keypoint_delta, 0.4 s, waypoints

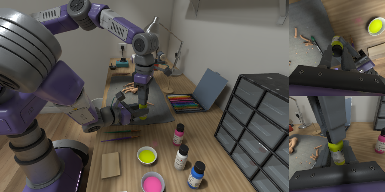R 9 359 496, 79 18 58, 59 0 -81, 34. L 9 311 497, 1 100 0, -33 0 -94, 27. Camera 464, 2 51 86, 100 -4 0

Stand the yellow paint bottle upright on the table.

R501500499516498477478498530 L498502500492500478508500522
